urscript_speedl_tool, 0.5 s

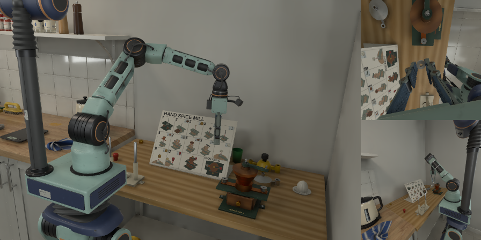R 168 444 1191, 0 100 -3, -11 -3 -99, 23. Base. Camera 706, 1 29 96, 100 -3 0

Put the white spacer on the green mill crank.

speedl(in_tool([0.211, 0.093, -0.009, 0.06, -0.01, 0.07]), a=5)
rq_move(255)
set_base([0.000, 0.000, 0.000])
